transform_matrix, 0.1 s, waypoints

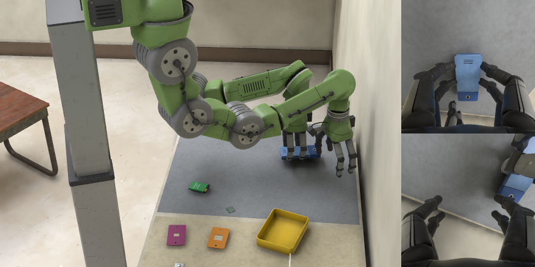R 564 -62 54, 2 2 -100, -15 99 2, 96, tips 18 -56 147, 18 56 147, -18 56 146, -18 -56 147. L 475 35 36, 1 2 -100, 17 99 2, 41, tips 18 28 146, 18 -29 146, -18 -28 146, -18 29 146. Base. Camera -83 -1471 1181, 15 82 -56, 98 -21 -4
right matrix: -0.989 -0.146 0.021 0.564 -0.146 0.989 0.022 -0.062 -0.025 0.019 -1.000 0.054; gripper: 0.096; thumb: 0.018 -0.056 0.147; index: 0.018 0.056 0.147; middle: -0.018 0.056 0.146; ring: -0.018 -0.056 0.147
left matrix: -0.986 0.165 0.014 0.475 0.165 0.986 0.015 0.035 -0.011 0.017 -1.000 0.036; gripper: 0.041; thumb: 0.018 0.028 0.146; index: 0.018 -0.029 0.146; middle: -0.018 -0.028 0.146; ring: -0.018 0.029 0.146
base: 0.000 0.000 0.000

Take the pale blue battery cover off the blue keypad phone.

right matrix: -0.989 -0.149 0.018 0.566 -0.149 0.989 0.019 -0.067 -0.020 0.016 -1.000 0.053; gripper: 0.099; thumb: 0.018 -0.058 0.147; index: 0.018 0.058 0.146; middle: -0.018 0.058 0.146; ring: -0.018 -0.058 0.146
left matrix: -0.981 0.192 0.028 0.481 0.192 0.981 0.001 0.014 -0.027 0.007 -1.000 0.030; gripper: 0.027; thumb: 0.018 0.003 0.136; index: 0.018 0.008 0.130; middle: -0.018 0.008 0.129; ring: -0.018 -0.009 0.129
